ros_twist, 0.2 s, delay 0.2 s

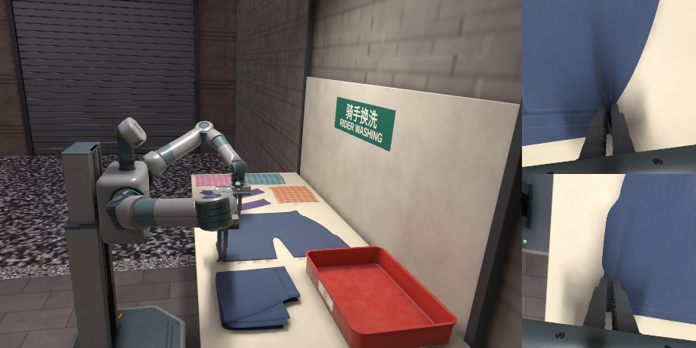R 436 -195 15, 0 1 -100, 100 0 0, 9. L 549 189 16, 0 0 -100, -100 0 0, 9. Base. Camera 304 -1551 775, 20 94 -29, 98 -19 4

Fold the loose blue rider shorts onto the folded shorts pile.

right_twist: {linear: {x: 0.033, y: -0.002, z: 0.108}, angular: {x: 0.00, y: 0.00, z: 0.00}}
right_gripper: {position: 0.008}
left_twist: {linear: {x: 0.018, y: 0.002, z: 0.060}, angular: {x: 0.00, y: 0.00, z: 0.00}}
left_gripper: {position: 0.008}
cmd_vel: {linear: {x: 0.000, y: 0.000}, angular: {z: 0.00}}
